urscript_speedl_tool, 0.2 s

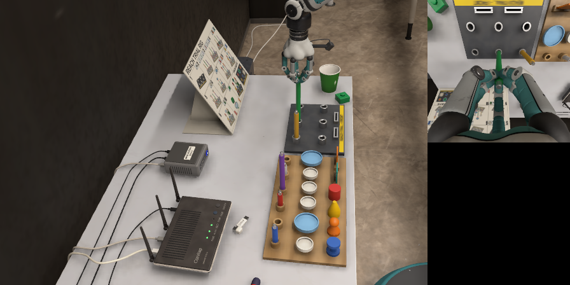R 197 872 1460, 0 100 0, -91 0 -41, 11, tips 0 -13 146, 12 -4 146, 8 11 146, -8 11 146, -13 -4 146. Base. Camera 1087, -6 61 79, 99 10 0

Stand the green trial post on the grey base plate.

speedl(in_tool([0.000, 0.000, 0.063, 0.00, 0.00, 0.00]), a=5)
rq_move(255)
set_thumb([0.000, 0.000, 0.000])
set_index([0.000, 0.000, 0.000])
set_middle([0.000, 0.000, 0.000])
set_ring([0.000, 0.000, 0.000])
set_little([0.000, 0.000, 0.000])
set_base([0.000, 0.000, 0.00])
